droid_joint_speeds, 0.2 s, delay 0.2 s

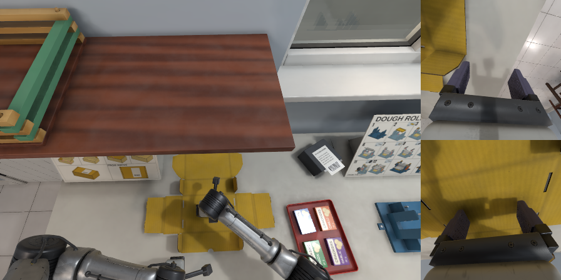R joints 9 8 -52 94 12 -93 50, 324 -8 26, 0 0 -100, 5 -100 0, 93. L joints 26 35 -104 127 18 -88 14, 120 107 64, 0 1 -100, -100 -4 0, 77. Torso joints 517. Base. Head 0 63. Camera 223 0 847, 45 0 -89, 0 -100 0

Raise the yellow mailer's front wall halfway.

[0.00, 0.00, 0.00, -0.07, 0.00, 0.06, -0.01, 0.01, 0.05, 0.00, 0.04, -0.06, 0.08, 0.06, -0.06, 0.19, -0.002, 0.000, 0.000, 0.00, 0.00, 0.00]
